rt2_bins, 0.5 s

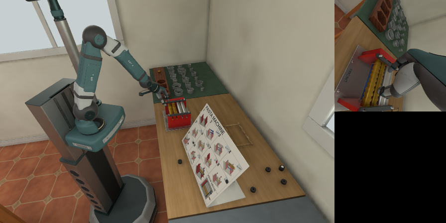R 332 396 167, 44 -6 -89, 1 100 -7, 30, tips 16 14 125, 16 75 126, 6 44 74. Base. Camera 695 -523 865, -29 73 -62, 95 31 -8

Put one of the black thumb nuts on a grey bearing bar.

0 191 59 115 132 133 70 186 128 131 128 128 128 128 128 128 129 128 128 128
